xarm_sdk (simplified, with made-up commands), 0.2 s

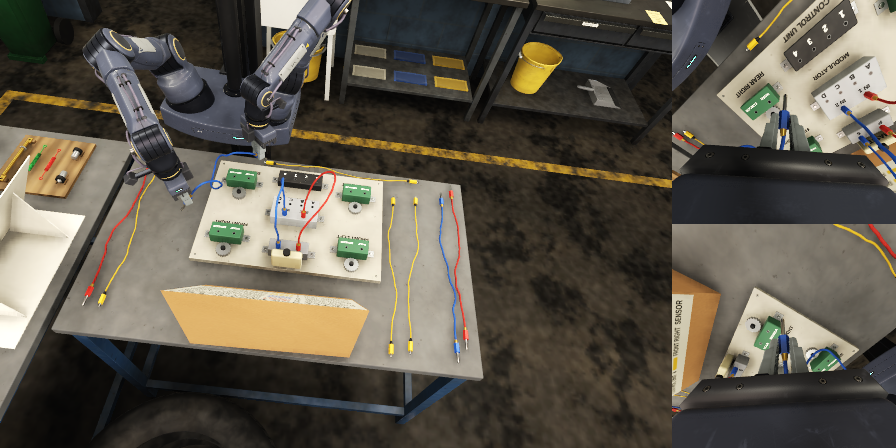R 566 28 182, -10 12 -99, -78 -62 0, 14. L 353 180 175, 2 -3 -100, 65 76 -1, 14. Base. Camera 1223 425 1108, -57 2 -82, -12 99 10
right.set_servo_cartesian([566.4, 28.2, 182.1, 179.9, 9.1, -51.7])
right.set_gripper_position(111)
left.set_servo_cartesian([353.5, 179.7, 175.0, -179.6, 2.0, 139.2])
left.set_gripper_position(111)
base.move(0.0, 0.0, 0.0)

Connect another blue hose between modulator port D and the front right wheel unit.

right.set_servo_cartesian([554.6, 42.4, 187.9, 179.9, 15.2, -58.6])
right.set_gripper_position(3)
left.set_servo_cartesian([361.6, 199.6, 179.9, -179.6, 8.0, 136.4])
left.set_gripper_position(0)
